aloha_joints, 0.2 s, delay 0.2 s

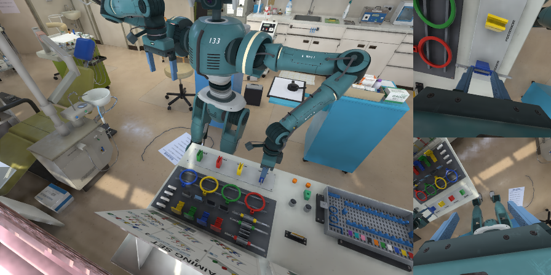R joints 118 17 -86 101 -61 96 -94, 352 -4 1228, 0 0 -100, 0 -100 0, 110. L joints 26 100 -65 122 76 -53 -44, 258 437 893, 0 0 -100, -96 -29 0, 41. Torso joints 473. Base. Camera 780 549 1533, -57 -46 -69, -63 78 0
[0.460, 1.748, -1.132, 2.136, 1.329, -0.922, -0.762, 0.37, 2.066, 0.294, -1.503, 1.755, -1.064, 1.681, -1.635, 1.00, 0.473, 0.000, 0.000, 0.000]

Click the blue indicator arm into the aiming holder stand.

[0.436, 1.701, -1.149, 2.089, 1.295, -0.896, -0.795, 0.37, 2.065, 0.286, -1.505, 1.745, -1.065, 1.682, -1.638, 1.00, 0.473, 0.000, 0.000, 0.000]
